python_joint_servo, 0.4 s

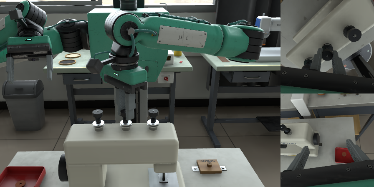R joints 66 63 -39 138 -114 93 53, 511 -269 340, 70 12 -70, 17 -99 0, 90. L joints 96 14 -82 83 95 -100 -162, 610 -6 278, 0 0 -100, -78 -63 0, 23. Torso joints 575. Base. Camera 1195 15 576, -92 2 -39, 3 100 0
right.servo_j([1.160, 1.102, -0.678, 2.406, -1.989, 1.617, 0.925])
right.gripper.move(0.090)
left.servo_j([1.676, 0.249, -1.423, 1.450, 1.650, -1.751, -2.820])
left.gripper.move(0.023)
torso.move(0.575)
base.move(0.000, 0.000, 0.000)

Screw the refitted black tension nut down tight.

left.servo_j([1.676, 0.248, -1.422, 1.448, 1.650, -1.753, -2.833])
left.gripper.move(0.012)
